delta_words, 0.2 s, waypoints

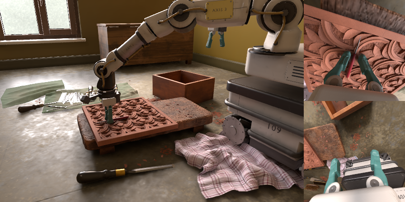R 302 110 1068, 0 100 0, 88 0 47, 72. L -167 351 766, 0 100 0, -42 0 91, 19. Camera 457, 0 35 94, 100 1 0

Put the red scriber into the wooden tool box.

R right 0 tipaway 0 L right 0 cw 1 close 9
